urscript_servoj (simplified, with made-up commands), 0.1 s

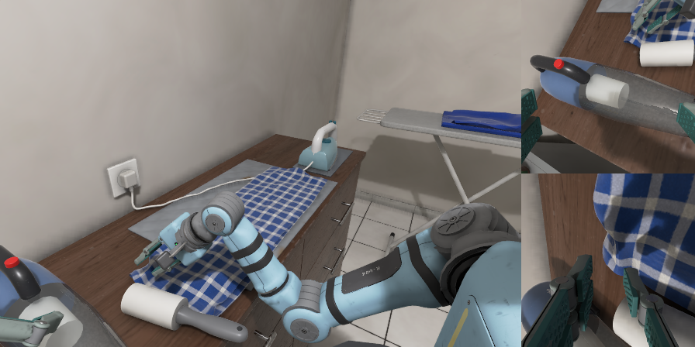R joints 41 -2 102 -1 -97 93, 585 -202 71, 72 1 -69, -69 6 -72, 30. L joints 75 -2 73 41 -111 -58, 571 53 242, 39 -63 -67, -92 -18 -36, 120. Torso joints 294. Camera 229 183 512, 27 -86 -43, -95 -31 2
right: servoj([0.7117, -0.0272, 1.7879, -0.0158, -1.6904, 1.6258])
right: rq_move(192)
left: servoj([1.3082, -0.0348, 1.2712, 0.7122, -1.9350, -1.0112])
left: rq_move(0)
set_torso([0.294])

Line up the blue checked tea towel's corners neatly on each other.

right: servoj([0.7455, -0.0689, 1.8870, -0.0386, -1.8202, 1.7155])
left: servoj([1.3079, -0.0347, 1.2726, 0.7126, -1.9357, -1.0105])
